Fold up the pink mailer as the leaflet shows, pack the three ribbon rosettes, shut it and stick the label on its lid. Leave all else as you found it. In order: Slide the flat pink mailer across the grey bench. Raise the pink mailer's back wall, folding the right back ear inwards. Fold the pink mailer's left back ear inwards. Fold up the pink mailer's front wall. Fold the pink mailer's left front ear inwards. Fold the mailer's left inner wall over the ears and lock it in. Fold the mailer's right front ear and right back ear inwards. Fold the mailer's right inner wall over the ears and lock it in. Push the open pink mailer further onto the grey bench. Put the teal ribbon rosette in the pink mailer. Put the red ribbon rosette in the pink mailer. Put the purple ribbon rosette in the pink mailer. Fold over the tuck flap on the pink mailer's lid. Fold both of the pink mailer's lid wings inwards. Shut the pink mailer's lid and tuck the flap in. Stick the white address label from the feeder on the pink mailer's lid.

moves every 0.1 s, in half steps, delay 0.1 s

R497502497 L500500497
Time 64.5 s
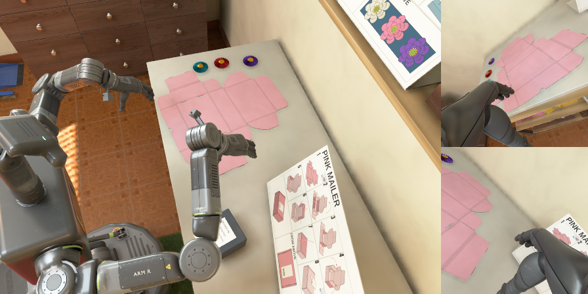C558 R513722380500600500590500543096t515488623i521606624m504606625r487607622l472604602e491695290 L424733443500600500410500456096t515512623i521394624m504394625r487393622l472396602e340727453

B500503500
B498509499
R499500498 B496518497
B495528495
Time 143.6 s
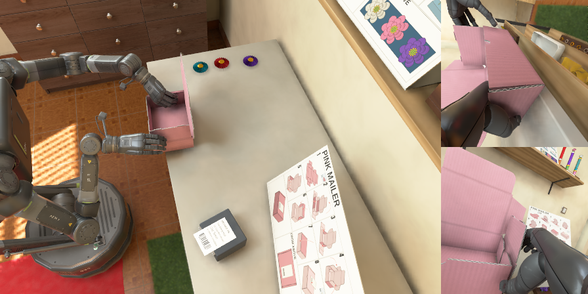C558 R443748409559575531581443485073t515503625i521593623m504590625r488591622l473591609e381778335 L451763471567571521470500595004t513462623i521444624m503442624r487441621l472440609e345745506

Rl500501500e513494510
R506504501i501498501
Ri500498501
Rt500503500i500497501
R507506502495494504500
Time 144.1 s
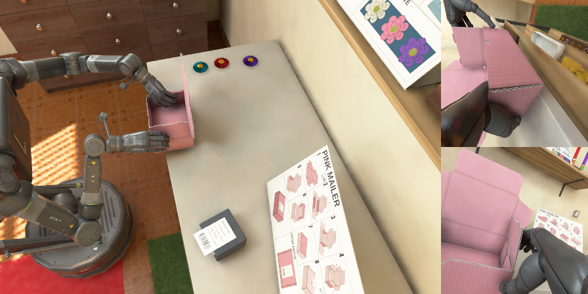C558 R445748410555577533582444493074t515502624i521592625m504590625r488591622l473592608e385775333 L451763471567571521469500595004t513462623i521444624m503442624r487441621l472440609e345744506

R509506508484486508500t501504500
R510504512475480510500
R510506515469478513500i501498500
R510508518467478514500r500499500
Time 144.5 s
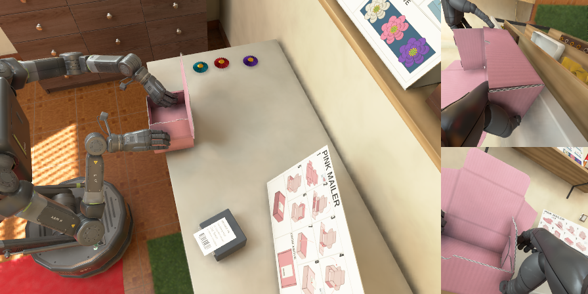C558 R445747411549582529585447506072t515503624i519590625m504590625r488591622l473591608e391772334 L451763471567571522469500595004t513462623i521444624m503442624r487441621l472440609e345744506

R509510521466480512500
R507512521465482511500
R505512519463486512500i503499500
R505512519463488512500m500499500l500499500
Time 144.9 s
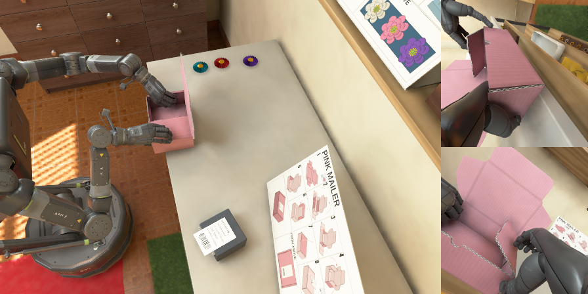C558 R446748413541590516586456525073t515502624i519590625m504590625r488590622l473591608e397768337 L451763471567571522469500595004t513462623i521444624m503442624r487441621l472440609e345744506

R504514517462490511500t500504500i502497500l500499500
R503516516461494509500t500505501l500501500
R504518515459498507500e533460556
R505518512460502505500t501505501i501497501
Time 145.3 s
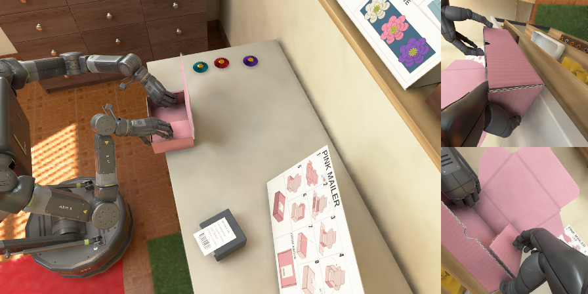C558 R445749416535593495587470540072t514503624i521590625m504589625r488590622l473588610e404761345 L451763471567571522469500595004t513462623i521444624m503442624r487441621l472440609e345744506

R505520509460502502500
R504520507460502499500t502505500
R506520508462502498500t501504500i500497500m500499500r500496500l499497500e485502570
R504520499466494500500t501503500e457532567
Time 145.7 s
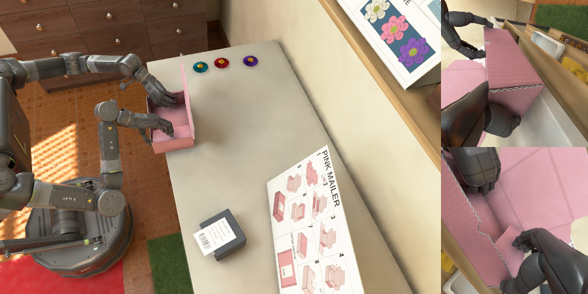C558 R445751417534589470587482545070t514504625i522589626m504590625r488590622l473590609e409755352 L451763471567571522469500595004t513462623i521444624m503442624r487441621l472440609e345744506

R503520487475478505500t500501500i500501500m500501500r500500499l499501499e462536529
R505516475485466507500t500497500i500505500m500504500r500506500l499509497
R510514471494460508500t499495500i500506500m500504500r500508500l499511496
R517514476498460507500t499497500i500503500m500502501r500504500l499507498e511500450
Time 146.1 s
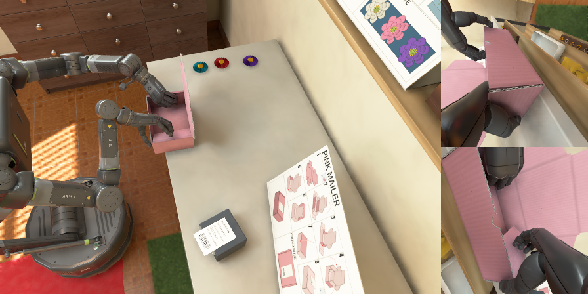C558 R445752415539583460581490558072t516503624i521590626m504591625r488589621l473588610e404760356 L451763471566571522469500595004t513462623i521444624m503442624r487440621l472440609e345744506

R523514481499460508500t500499500m500501501l500503499e521486444
R529514484499460508500t500501500m500499501r500496500l500499500e522482448
R532514489498460507500t500509500i500496500m500496500l500498501
R533514493498464507500t501519500i499491500m500494500r500495500l500496501
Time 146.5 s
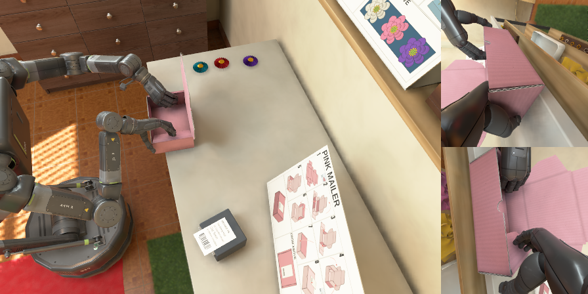C558 R448752413546584472561493579078t515500624i521593626m504594625r488593622l473594608e406759342 L451763470566571522469500595004t513462623i521444624m503442624r487440621l472440609e345744506

R533514496497470505500t502530498i499484501m500490500r500496500l500496501
R533514499497472503500t501519498i499489500m500493500r500496500l500496501
R534516500498472501500t500510498i500489499m500490500r500495500l500496500
R534516500498472501500t499500500i500492499m500490500r500491500l500491500
